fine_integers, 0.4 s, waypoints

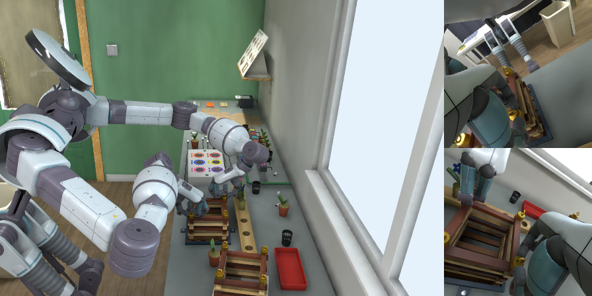R 566 -73 119, 1 0 -100, 97 -26 1, 7, tips 22 38 133, 27 75 134, 9 56 78. L 696 59 119, 0 0 -100, 100 9 0, 8, tips 27 -38 133, 27 -76 135, 8 -56 79. Base. Camera 602 -1278 976, 5 91 -42, 100 -4 3
56579,-7321,11938,24913,19117,140,710,2240,3825,13270,2689,7536,13430,865,5613,7843,69557,5945,11850,-21229,-23127,70,757,2740,-3782,13325,2711,-7581,13458,837,-5577,7891,0,0,0

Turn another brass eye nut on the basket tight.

56754,-7182,11729,23572,20776,-7,736,2175,3825,13266,2685,7641,13421,869,5534,7920,69630,5864,11751,-19926,-24287,32,845,2737,-3678,13327,2703,-7682,13456,838,-5580,7882,-3,12,3
